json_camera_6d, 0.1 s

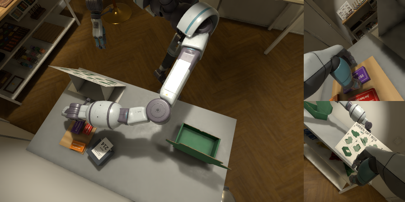R -351 -417 1124, 4 46 89, -12 88 -45, 28, tips 22 34 153, 30 82 155, 6 82 155. L -507 112 1037, -2 47 88, 95 29 -14, 68, tips 21 -14 153, 30 -102 155, 6 -101 155. Base. Camera 1893, -5 -38 -93
{"right": {"position": [-0.351, -0.417, 1.124], "rotation": [0.992, 0.087, -0.087, -0.117, 0.884, -0.452], "gripper": 0.028, "thumb": [0.022, 0.034, 0.153], "index": [0.030, 0.082, 0.155], "middle": [0.006, 0.082, 0.155]}, "left": {"position": [-0.507, 0.112, 1.037], "rotation": [0.322, -0.835, 0.446, 0.947, 0.292, -0.137], "gripper": 0.068, "thumb": [0.021, -0.014, 0.153], "index": [0.030, -0.102, 0.155], "middle": [0.006, -0.101, 0.155]}, "base": [0.000, 0.000, 0.000]}

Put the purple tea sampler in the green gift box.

{"right": {"position": [-0.351, -0.416, 1.123], "rotation": [0.992, 0.086, -0.087, -0.117, 0.884, -0.453], "gripper": 0.028, "thumb": [0.022, 0.034, 0.153], "index": [0.030, 0.082, 0.155], "middle": [0.006, 0.082, 0.155]}, "left": {"position": [-0.508, 0.125, 1.061], "rotation": [0.313, -0.862, 0.398, 0.950, 0.284, -0.132], "gripper": 0.067, "thumb": [0.021, -0.014, 0.153], "index": [0.030, -0.102, 0.154], "middle": [0.005, -0.101, 0.155]}, "base": [0.000, 0.000, 0.000]}
